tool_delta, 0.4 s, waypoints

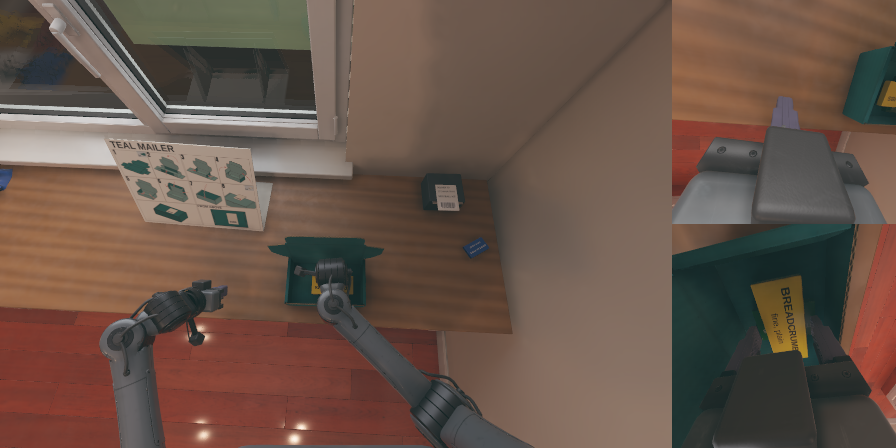R -9 860 138, 1 100 4, -2 4 -100, 72. L -324 804 108, 14 93 33, 99 -13 -7, 0. Base. Head 0 69. Camera 1645, 0 93 36, 100 0 0

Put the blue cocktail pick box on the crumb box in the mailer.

R540502448521504497500 L500500500500500500501 B500500500 E501500
